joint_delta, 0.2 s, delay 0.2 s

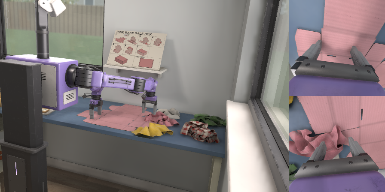R joints 77 51 94 59 -65 -96 39, 599 -437 65, 1 -1 -100, 3 100 -1, 73. L joints 77 1 81 72 -72 -92 9, 475 -79 15, 0 0 -100, 100 -1 0, 94. Torso joints 757. Base. Camera -1036 -934 629, 92 30 -25, 33 -94 7

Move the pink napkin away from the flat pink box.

R462472488470480555464488 L486493490483482518486501 T499 B500500500
